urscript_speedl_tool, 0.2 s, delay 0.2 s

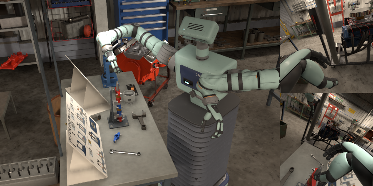R -140 733 1422, 34 93 -14, 6 -17 -98, 45, tips 12 10 105, 20 68 105, 6 68 105. L 259 738 872, -36 88 -31, -66 -1 75, 38, tips 13 -14 105, 20 -65 105, 5 -64 106. Base. Camera 1074, -1 53 85, 100 2 0

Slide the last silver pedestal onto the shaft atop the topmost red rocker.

speedl(in_tool([-0.006, -0.027, 0.022, 0.06, 0.09, -0.14]), a=5) # right
rq_move(112) # right
set_thumb([0.000, 0.000, 0.000]) # right
set_index([0.000, 0.000, 0.000]) # right
set_middle([0.000, 0.000, 0.000]) # right
speedl(in_tool([0.000, 0.000, 0.000, 0.00, 0.00, 0.00]), a=5) # left
rq_move(135) # left
set_thumb([0.000, 0.000, 0.000]) # left
set_index([0.000, 0.000, 0.000]) # left
set_middle([0.000, 0.000, 0.000]) # left
set_base([0.000, 0.000, 0.00])
